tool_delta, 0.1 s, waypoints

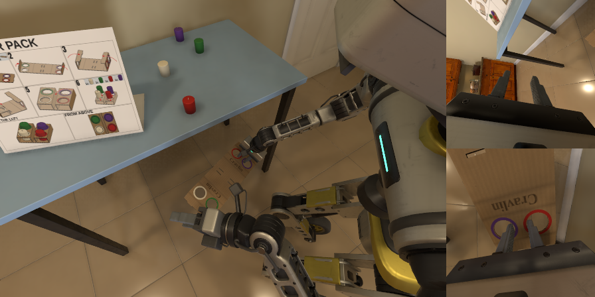R 80 843 527, -40 91 11, -71 -38 59, 28. L -107 511 144, -89 38 25, 39 92 -2, 44. Base. Camera 1336, -1 82 57, 100 2 0

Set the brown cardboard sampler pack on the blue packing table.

R539541494474514488493 L514516504485494493500 B500500500
